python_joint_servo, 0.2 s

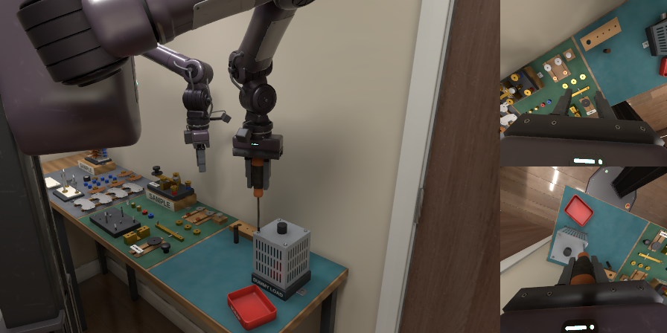R joints 109 0 -122 100 -56 13 -45, 396 41 294, 0 0 -100, -81 58 0, 29. L joints 95 84 -121 125 -68 -14 -57, 316 341 247, 0 0 -100, -9 -100 0, 44. Torso joints 943. Base. Camera 116 -721 647, 30 88 -36, 94 -33 -1
right.servo_j([1.896, -0.008, -2.125, 1.746, -0.971, 0.226, -0.785])
right.gripper.move(0.029)
left.servo_j([1.655, 1.465, -2.106, 2.183, -1.187, -0.252, -0.991])
left.gripper.move(0.044)
torso.move(0.943)
base.move(0.000, 0.000, 0.000)

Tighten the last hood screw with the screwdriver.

right.servo_j([1.823, 0.021, -2.061, 1.725, -1.057, 0.176, -0.363])
right.gripper.move(0.000)
left.servo_j([1.654, 1.464, -2.107, 2.181, -1.185, -0.253, -0.993])
torso.move(0.944)
